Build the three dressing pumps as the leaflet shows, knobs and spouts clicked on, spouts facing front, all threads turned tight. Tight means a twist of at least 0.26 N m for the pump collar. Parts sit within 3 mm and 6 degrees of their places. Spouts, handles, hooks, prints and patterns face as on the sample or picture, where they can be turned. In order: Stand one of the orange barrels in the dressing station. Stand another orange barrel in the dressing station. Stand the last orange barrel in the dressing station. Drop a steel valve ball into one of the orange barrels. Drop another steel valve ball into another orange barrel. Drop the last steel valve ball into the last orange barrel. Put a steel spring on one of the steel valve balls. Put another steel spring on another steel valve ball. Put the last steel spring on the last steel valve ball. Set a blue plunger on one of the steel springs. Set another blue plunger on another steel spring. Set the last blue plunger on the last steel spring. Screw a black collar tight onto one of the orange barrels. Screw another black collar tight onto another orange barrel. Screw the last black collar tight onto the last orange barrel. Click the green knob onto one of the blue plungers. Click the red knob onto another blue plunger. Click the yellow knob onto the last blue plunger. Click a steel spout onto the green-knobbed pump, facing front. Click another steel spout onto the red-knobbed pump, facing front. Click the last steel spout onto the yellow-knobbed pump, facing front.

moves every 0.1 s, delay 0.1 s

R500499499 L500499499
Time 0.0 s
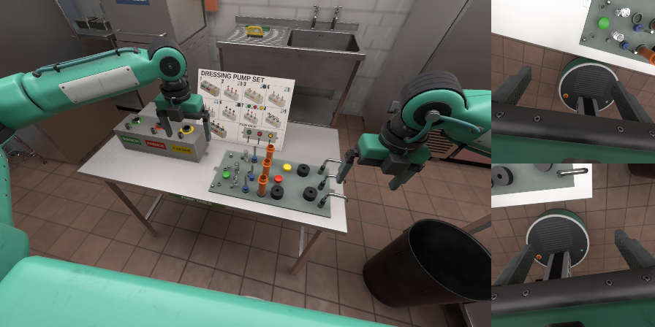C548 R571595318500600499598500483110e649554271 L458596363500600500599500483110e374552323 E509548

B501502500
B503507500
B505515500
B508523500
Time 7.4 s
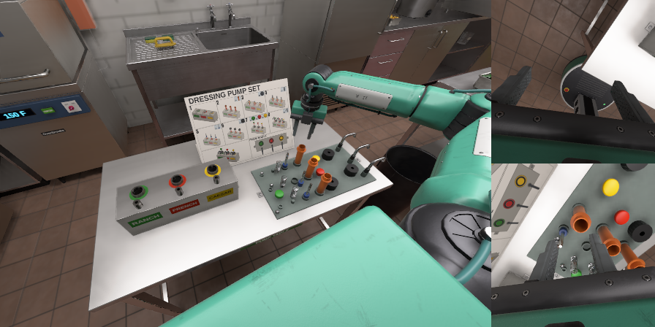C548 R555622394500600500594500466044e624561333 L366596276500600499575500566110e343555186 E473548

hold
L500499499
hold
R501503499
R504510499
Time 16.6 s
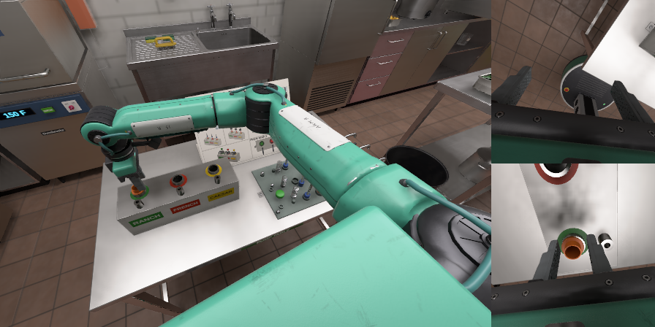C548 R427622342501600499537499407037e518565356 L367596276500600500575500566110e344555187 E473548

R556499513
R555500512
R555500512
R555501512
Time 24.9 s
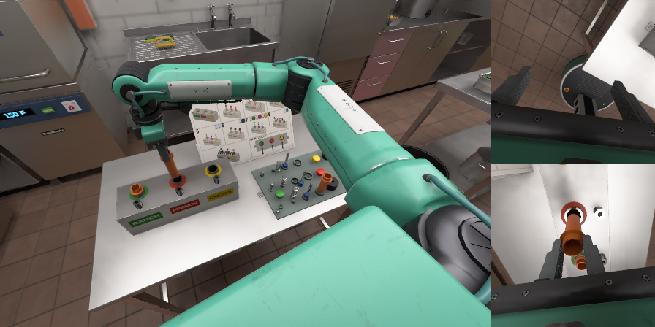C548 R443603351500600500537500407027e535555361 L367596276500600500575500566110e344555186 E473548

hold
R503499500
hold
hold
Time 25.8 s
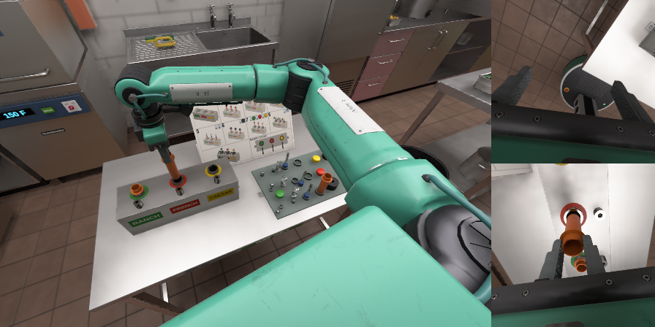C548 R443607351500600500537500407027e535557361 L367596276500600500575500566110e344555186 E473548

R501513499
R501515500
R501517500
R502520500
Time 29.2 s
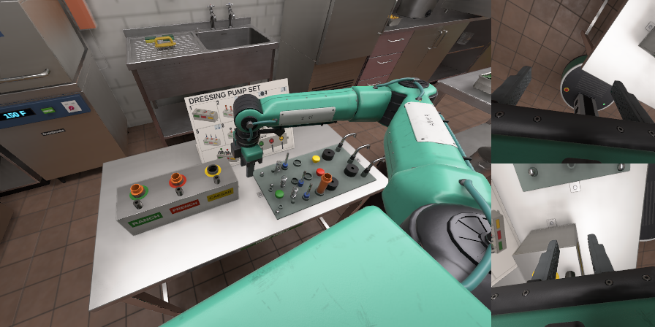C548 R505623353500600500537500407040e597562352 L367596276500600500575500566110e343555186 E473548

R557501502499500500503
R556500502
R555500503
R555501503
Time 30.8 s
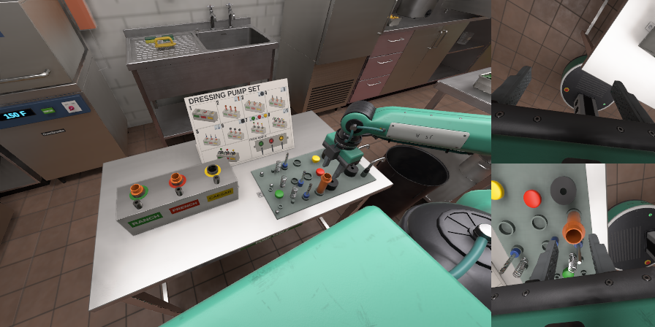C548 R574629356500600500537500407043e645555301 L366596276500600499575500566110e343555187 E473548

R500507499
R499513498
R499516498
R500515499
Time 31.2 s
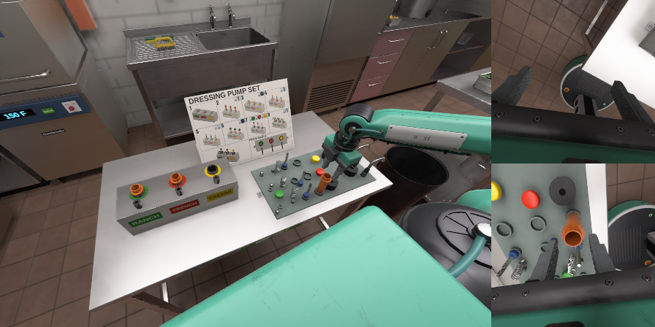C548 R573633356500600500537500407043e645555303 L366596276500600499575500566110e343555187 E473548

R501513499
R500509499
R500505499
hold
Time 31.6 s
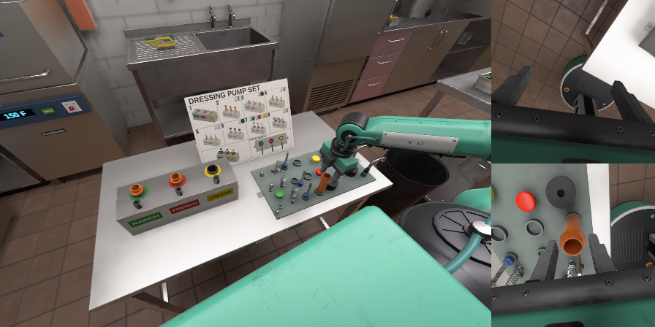C548 R573638356500600500537500407043e644555304 L366596276500600499575500566110e343555187 E473548

hold
R500499499500500500479
hold
hold
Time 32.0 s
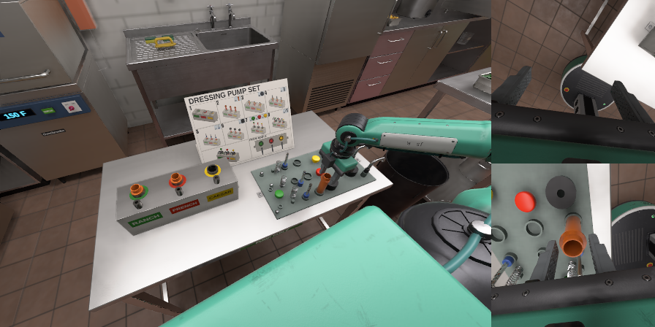C548 R573639356500600500537500407027e644556304 L366596276500600499575500566110e343555187 E473548

hold
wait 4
R499499499
hold
hold
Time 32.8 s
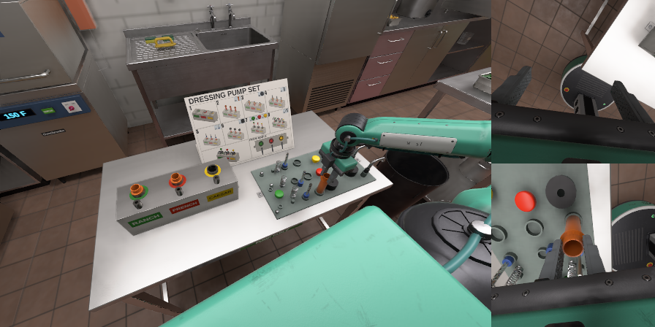C548 R573639356500600500537500407026e644556304 L366596276500600499575500566110e343555187 E473548

hold
R500489499
R500477499
R497462499e503501495
R492453499e501503499
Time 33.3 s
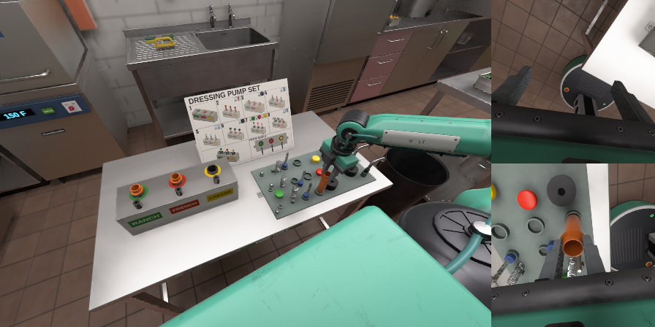C548 R573632356500600500537500407026e645555302 L366596276500600499575500566110e343555186 E473548

R482450500
R472455501
R461467502
R452478502
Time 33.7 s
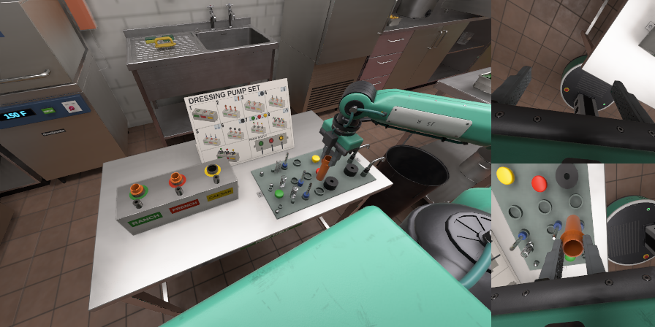C548 R564613357500600500537500407026e641556310 L366596276500600500575500566110e343555187 E473548

R447486502e469501550
R446491501e465499549
R447493501e461499547
R447492501e458499545
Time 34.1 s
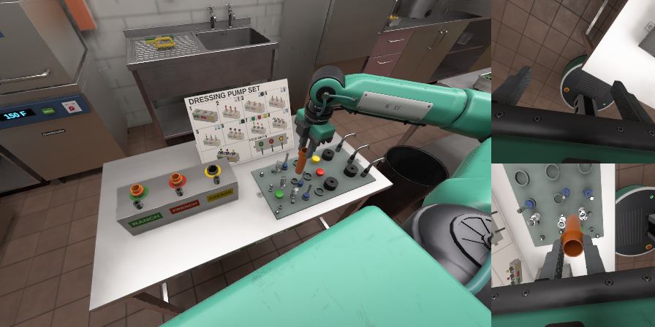C548 R542608358501600500537500407026e627557330 L366597276500600499575500566110e343555186 E473548

R446492501e455499543
R446492501e452498538
R447492502e450498535
R447492502e448496531
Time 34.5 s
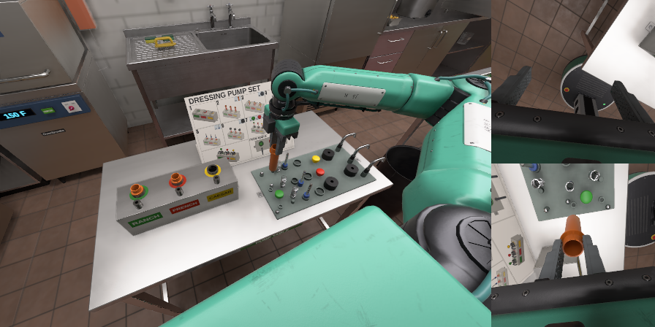C548 R519605359501600500537500407026e607556347 L367596276500600499575500566110e343554186 E473548

R447492501
R447492501
R447491502
R447492502
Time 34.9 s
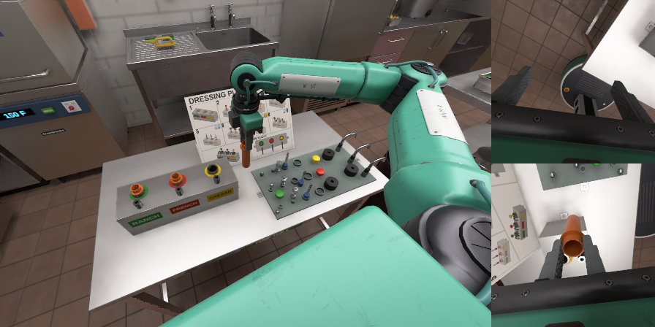C548 R496602360501600500537499407026e584554358 L367596276500600499575500566110e344555186 E473548

R448493502
R452496501
R467505501e466498505
R484513500e485502502
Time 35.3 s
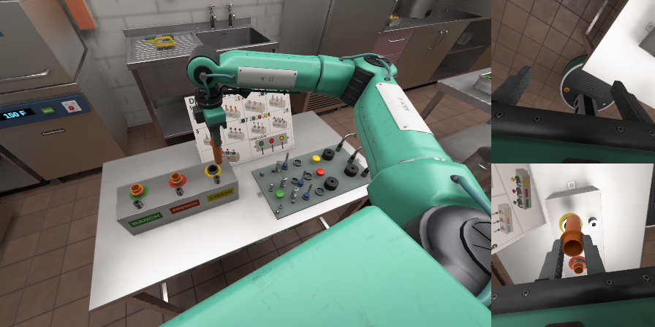C548 R474600362501600500537499407026e565553362 L367596276500600499575500566110e344555186 E473548

R496510500e493506501
R501504499e498505500
Le500498502
hold
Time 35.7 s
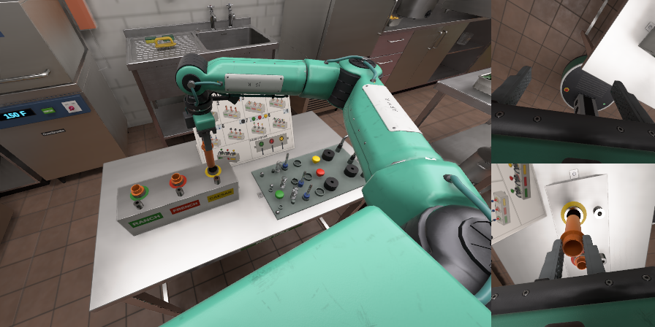C548 R472603362500600500537500407026e564554362 L367596276500600500575500566110e344555186 E473548

hold
hold
hold
R502499500
R503499501
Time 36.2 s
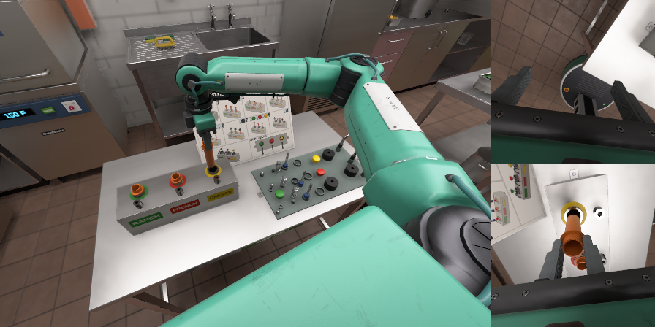C548 R472604362500600500537500407026e564553362 L367596276500600500575500566110e344554186 E473548

hold
hold
hold
R502505498
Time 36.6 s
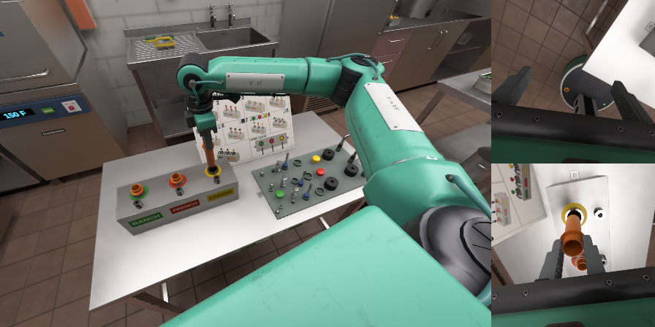C548 R472604362500600500537500407026e564553362 L367596276500600500575500566110e344554186 E473548

R502511497
R502512498
R501511499
R501513500
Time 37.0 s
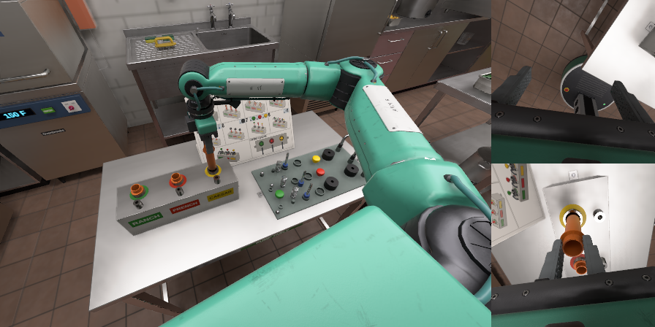C548 R472608362500600500537500407026e565556362 L367596276500600500575500566110e344554186 E473548

R502516500
R502518500
R501520499
R501521499
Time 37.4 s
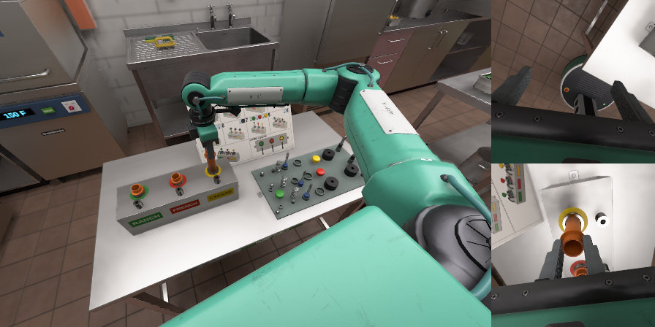C548 R472615362500600500537500407026e565560362 L367596276500600500575500566110e344554186 E473548

R501521500
R502521500
R502521499
R501519500
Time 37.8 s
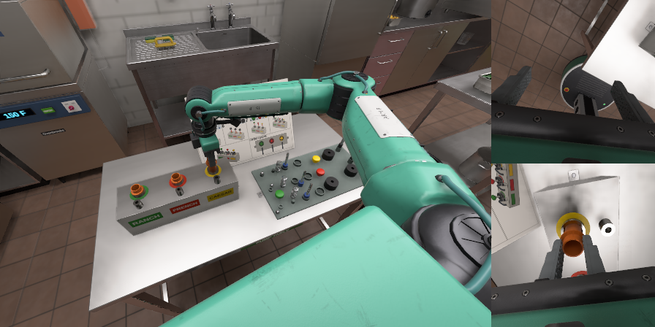C548 R473625362500600500537500407026e565564362 L367596276500600500575500566110e344554186 E473548

R501516499
R501509500
hold
hold
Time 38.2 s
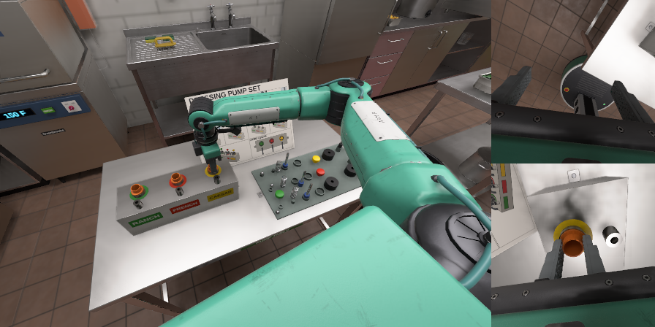C548 R472630362500600500537500407026e564567362 L367596276500600500575500566110e344554186 E473548

hold
R501500499500500500510
hold
hold
hold
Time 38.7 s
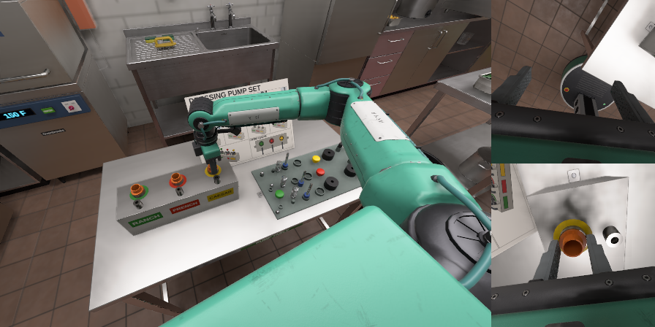C548 R472630362500600500537500407036e564567362 L367596276500600499575500566110e344554186 E473548

R502494500
R503485500
R512482503
R527488509
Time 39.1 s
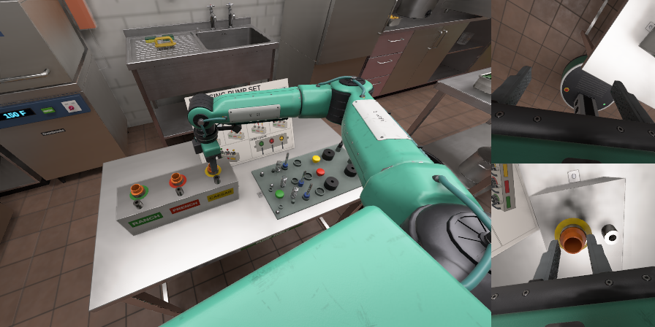C548 R474626362500600500537500407036e566565362 L367596276500600500575500566110e344554186 E473548

R540499514500500500497
R545509515
R546517515
R544522515
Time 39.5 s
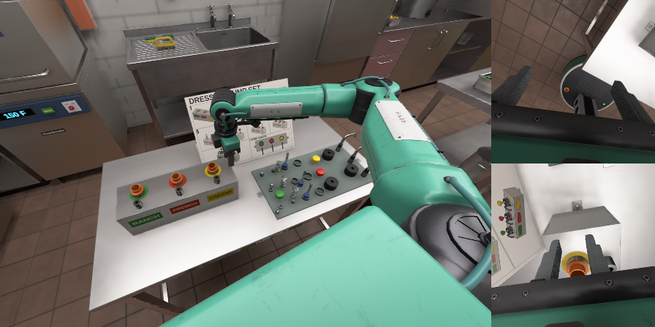C548 R491629368500600500537500407033e583565358 L367596276500600500575500566110e343554186 E473548

R542527514
R539529514
R538531513
R536531512500500500497
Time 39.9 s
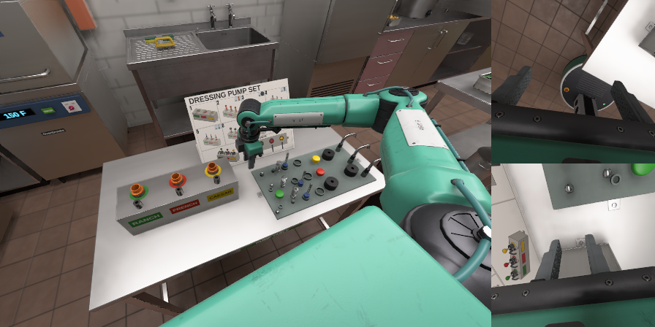C548 R508641374500600500537500407033e596569352 L367596276500600500575500566110e344554186 E473548

R531528510e519504490
R523520507
R514511504
R506504501
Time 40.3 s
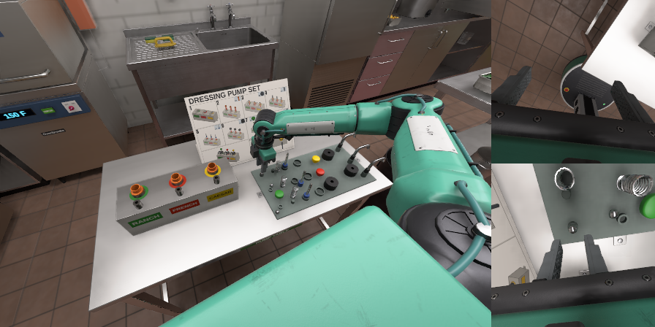C548 R518651377500600499537499407030e602571349 L367596276500600500575500566110e343554186 E473548

hold
hold
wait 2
R499499499
hold
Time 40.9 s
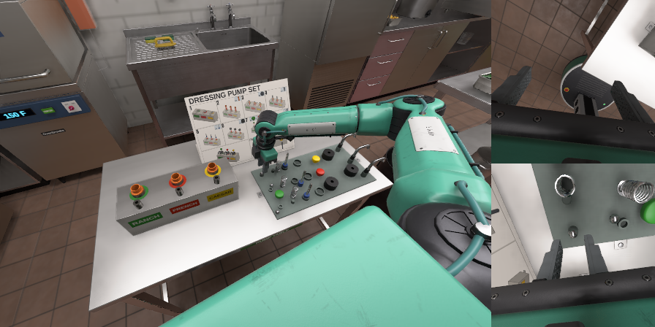C548 R518651378500600500537499407030e602571349 L367596276500600499575500566110e343554186 E473548

hold
hold
R501506499
R501513499
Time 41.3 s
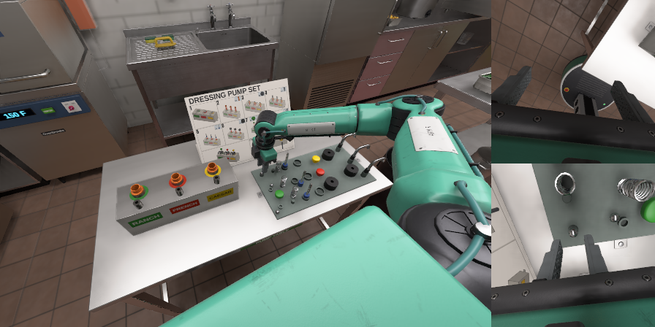C548 R518652378500600500537500407030e602571349 L367596276500600500575500566110e343554186 E473548

R501516499
R501515500
R501513499
R500510499
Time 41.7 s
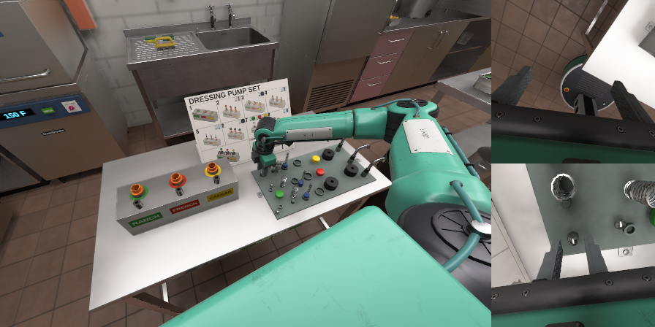C548 R518658377500600499537499407030e601574349 L367596276500600499575500566110e343554186 E473548

R500505499
hold
hold
R501499500501500500480
hold
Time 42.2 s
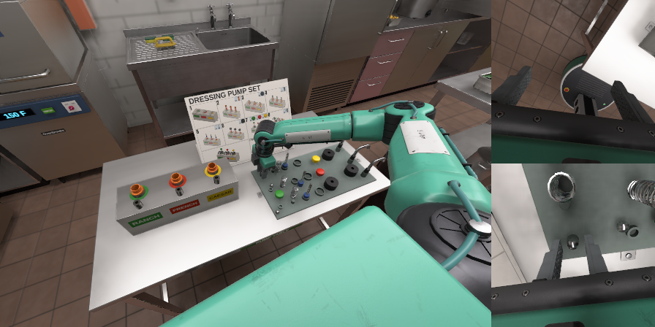C548 R518660377500600500537500407030e601575349 L367596276500600500575500566110e343554186 E473548

R501499499
hold
hold
hold
R500488499
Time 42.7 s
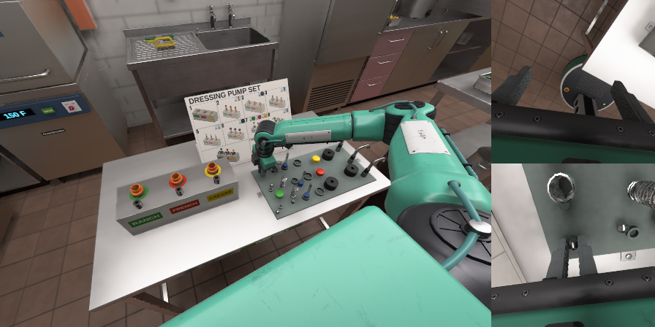C548 R518660377500600500537500407014e601575349 L367596276500600499575500566110e343554186 E473548

R498475498
R486464494
R473460489
R465458486e476487514
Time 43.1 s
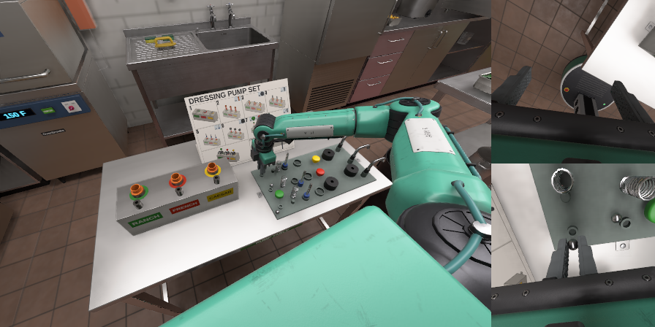C548 R514649376500600501537500407014e599571351 L367596276500600499575500566110e343554186 E473548

R463459485499500500500e472485515
R461461484
R459462484
R458467483
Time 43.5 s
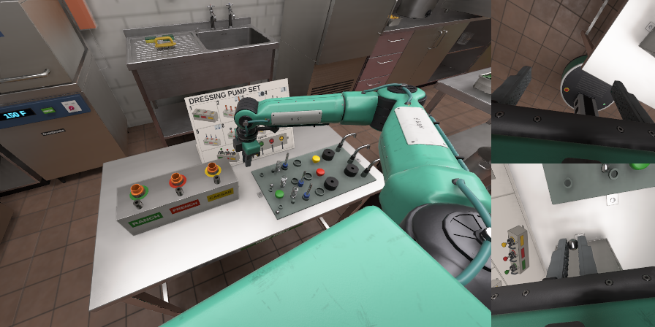C548 R498632370500600500537500407014e587565357 L367596276500600499575500566110e344554186 E473548

R455472482
R452480480
R449485479
R448490479
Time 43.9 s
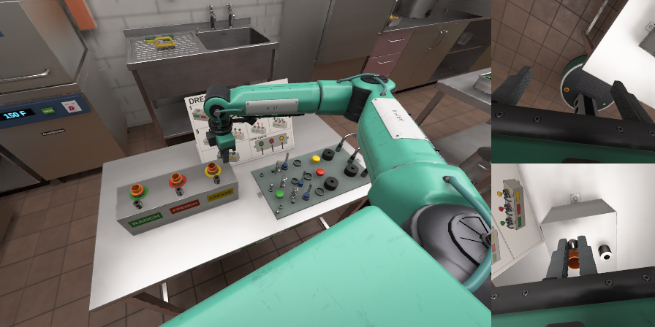C548 R478622363501600500537500407014e567563362 L367596276500600499575500566110e344554186 E473548

R448493479e447496504
R448494479
R449494479
R449494479
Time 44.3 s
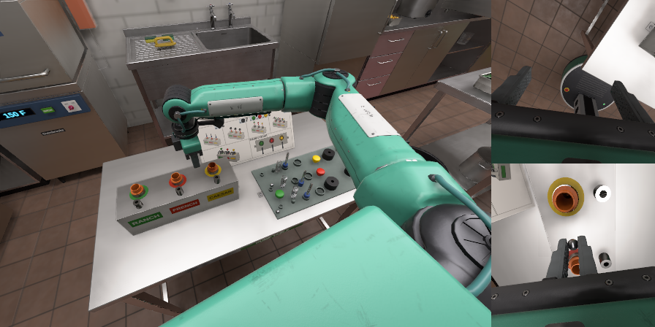C548 R455618354501600500537499407014e544561362 L367596276500600499575500566110e344554186 E473548

R449494480
R449494480
R448494479
R449495479501500501500
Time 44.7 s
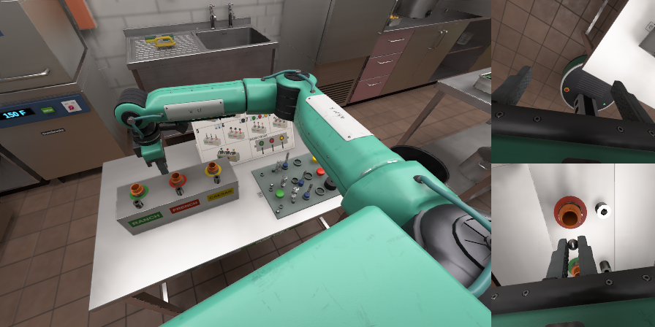C548 R433616346501600499537499407014e521561357 L367596276500600499575500566110e344554186 E473548

R453497481
R467505486
R484513493
R496511498
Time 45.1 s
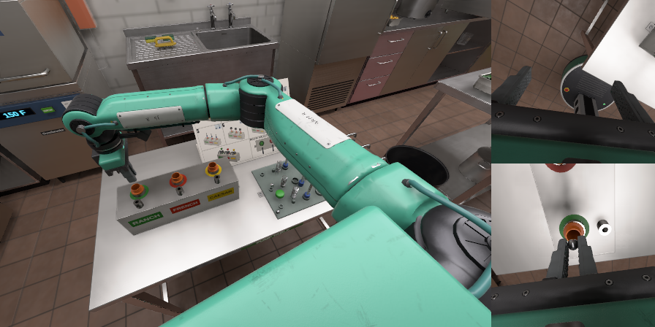C548 R416617340501600500537500407014e507562351 L367596276500600500575500567110e344554187 E473548

hold
hold
hold
hold
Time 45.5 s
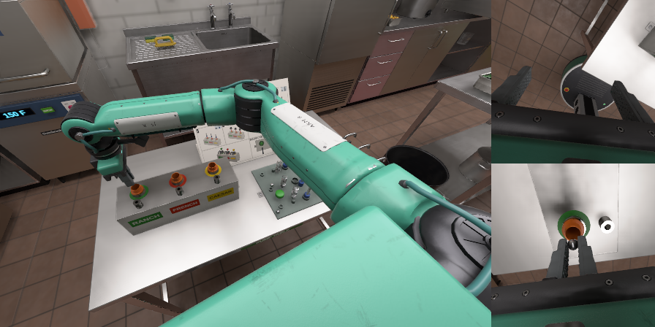C548 R415620339500600500537500407014e506562351 L367596276500600500575500566110e344554186 E473548

hold
R502500500
R503500500
hold
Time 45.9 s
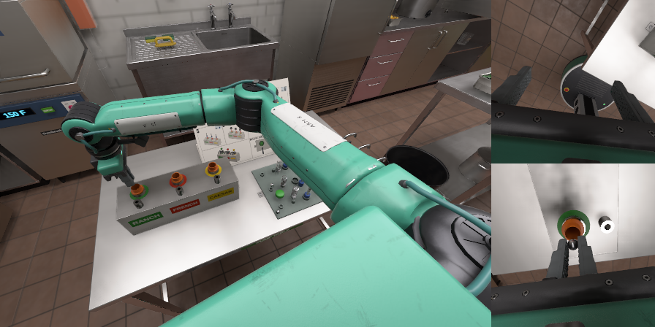C548 R415620339500600500537500407014e507562351 L367596276500600500575500566110e344554186 E473548

hold
hold
R501506500
R500512500499500499500
R500515500
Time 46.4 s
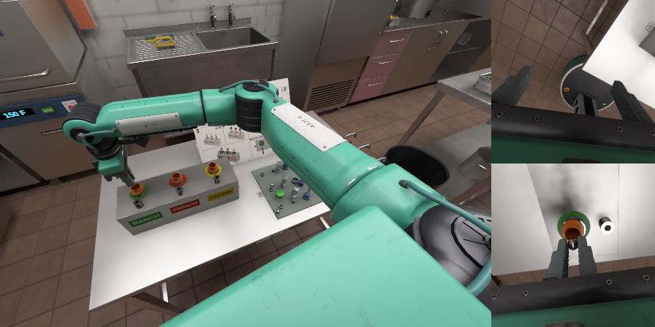C548 R415621339500600500537500407014e507563351 L367596276500600500575500566110e344554186 E473548

R501512500
R502507500
hold
hold
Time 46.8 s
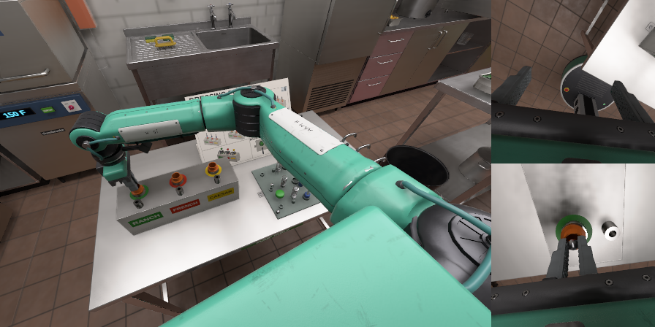C548 R415626339501600499537499407014e506566350 L367596276500600500575500566110e344554186 E473548

hold
R501499499500500501511
hold
hold
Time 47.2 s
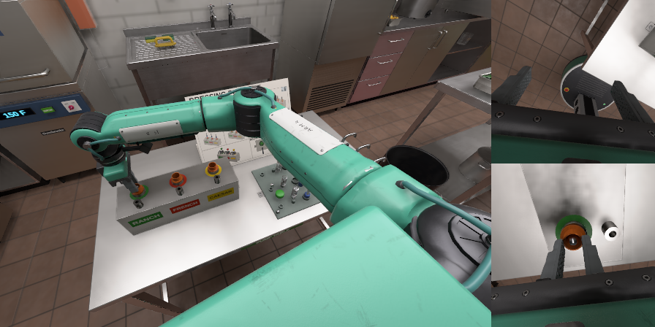C548 R415626339501600499537499407025e506566351 L367596276500600500575500566110e344554186 E473548

hold
R502497500
R503488500
R507479499
